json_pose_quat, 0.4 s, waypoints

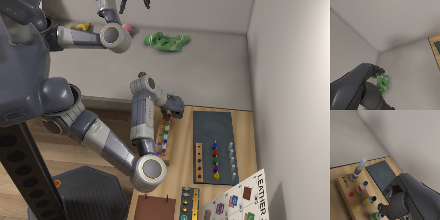R 467 -144 123, 0 0 -100, 100 -5 0, 10, tips 15 28 125, 15 65 126, 6 43 71, -10 40 63, -21 39 56. L 478 263 381, 0 0 -100, -100 0 0, 96, tips 15 12 123, 21 -106 124, 4 -106 125, -13 -107 122, -28 -104 102. Base. Camera 97 -908 1041, 28 63 -72, 91 -40 0
{"right": {"position": [0.467, -0.144, 0.123], "rotation": [0.000, -0.726, -0.688, -0.001], "gripper": 0.010, "thumb": [0.015, 0.028, 0.125], "index": [0.015, 0.065, 0.126], "middle": [0.006, 0.043, 0.071], "ring": [-0.010, 0.040, 0.063], "little": [-0.021, 0.039, 0.056]}, "left": {"position": [0.478, 0.263, 0.381], "rotation": [0.000, 0.707, -0.707, 0.000], "gripper": 0.096, "thumb": [0.015, 0.012, 0.123], "index": [0.021, -0.106, 0.124], "middle": [0.004, -0.106, 0.125], "ring": [-0.013, -0.107, 0.122], "little": [-0.028, -0.104, 0.102]}, "base": [0.000, 0.000, 0.000]}

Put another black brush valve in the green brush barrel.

{"right": {"position": [0.489, -0.231, 0.097], "rotation": [0.002, -0.800, -0.601, -0.001], "gripper": 0.006, "thumb": [0.015, 0.034, 0.123], "index": [0.016, 0.061, 0.124], "middle": [0.006, 0.043, 0.073], "ring": [-0.010, 0.040, 0.065], "little": [-0.021, 0.039, 0.059]}, "left": {"position": [0.478, 0.262, 0.382]}}
